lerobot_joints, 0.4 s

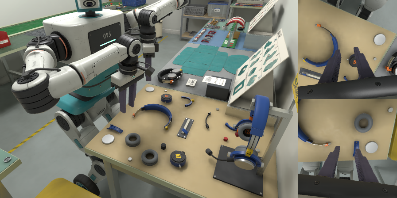R joints 90 41 -81 120 -78 99 -93, 337 -138 125, -13 1 -99, -10 -99 0, 39. L joints 116 27 -97 123 -67 82 -52, 311 68 162, -1 0 -100, -58 81 1, 34. Torso joints 288. Base. Camera 746 -636 592, -43 71 -56, 86 52 -1
{"right_j1.pos": 90.4, "right_j2.pos": 40.9, "right_j3.pos": -80.8, "right_j4.pos": 120.2, "right_j5.pos": -77.6, "right_j6.pos": 98.6, "right_j7.pos": -93.3, "right_grip.pos": 30, "left_j1.pos": 116.0, "left_j2.pos": 27.2, "left_j3.pos": -97.3, "left_j4.pos": 122.7, "left_j5.pos": -67.5, "left_j6.pos": 82.2, "left_j7.pos": -52.2, "left_grip.pos": 27, "t1.pos": 287.9, "forward.pos": 0.0, "left.pos": 0.0, "turn_left.pos": 0.0}

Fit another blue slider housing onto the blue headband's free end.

{"right_j1.pos": 89.9, "right_j2.pos": 49.3, "right_j3.pos": -78.3, "right_j4.pos": 132.7, "right_j5.pos": -72.4, "right_j6.pos": 100.1, "right_j7.pos": -97.4, "right_grip.pos": 30, "left_j1.pos": 107.2, "left_j2.pos": 18.2, "left_j3.pos": -106.2, "left_j4.pos": 116.7, "left_j5.pos": -79.8, "left_j6.pos": 73.2, "left_j7.pos": -49.8, "left_grip.pos": 27, "t1.pos": 288.4, "forward.pos": 0.0, "left.pos": 0.0, "turn_left.pos": 0.0}
